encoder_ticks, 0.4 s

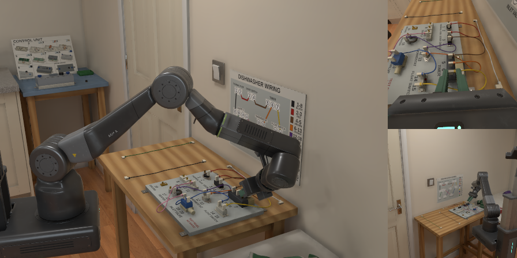R joints 21 65 46 40 102 50, 626 -122 67, -20 75 -63, 96 27 1, 17. Torso joints 462. Base. Camera 216 -1306 723, 19 92 -34, 98 -21 -1
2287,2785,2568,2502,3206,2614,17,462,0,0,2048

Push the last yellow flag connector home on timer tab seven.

2285,2785,2575,2497,3194,2610,0,461,0,0,2048
